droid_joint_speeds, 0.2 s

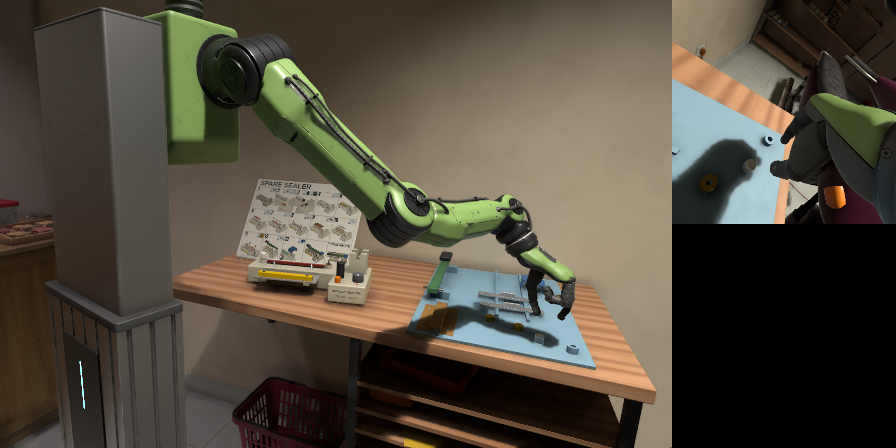R joints 21 41 65 -77 70, 481 -598 907, -2 -5 -100, 14 -99 5, 17, tips 15 24 125, 15 69 126, 7 43 74, -10 40 66. Torso joints 804. Base. Camera -435 -714 1235, 79 58 -20, 60 -80 4

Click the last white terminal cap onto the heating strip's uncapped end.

[-0.14, -0.01, -0.05, 0.07, 0.24, 0.83, 0.000, 0.000, 0.000, 0.000, 0.000, 0.000, 0.000, 0.000, 0.000, 0.000, 0.000, 0.000, 0.000, 0.000, 0.000, 0.00]
